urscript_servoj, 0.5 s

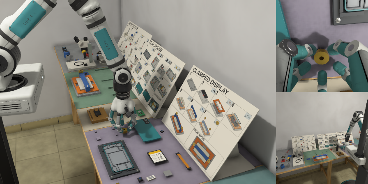R joints 0 38 120 2 22 -132, 493 11 34, 0 0 -100, -66 75 0, 41, tips 0 -29 146, 27 -9 147, 17 23 147, -16 24 147, -27 -9 147. Torso joints 680. Base. Camera 369 -1043 747, 16 88 -46, 98 -18 -1
servoj([-0.0025, 0.6593, 2.0942, 0.0305, 0.3925, -2.3125])
rq_move(188)
set_thumb([0.000, -0.029, 0.146])
set_index([0.027, -0.009, 0.147])
set_middle([0.017, 0.023, 0.147])
set_ring([-0.016, 0.024, 0.147])
set_little([-0.027, -0.009, 0.147])
set_torso([0.680])
set_base([0.000, 0.000, 0.0000])

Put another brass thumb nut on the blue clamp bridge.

servoj([-0.0023, 0.7127, 2.0732, 0.0402, 0.3651, -2.3210])
rq_move(190)
set_thumb([0.000, -0.028, 0.146])
set_index([0.026, -0.009, 0.147])
set_middle([0.016, 0.022, 0.147])
set_ring([-0.016, 0.023, 0.147])
set_base([0.000, 0.000, -0.0003])
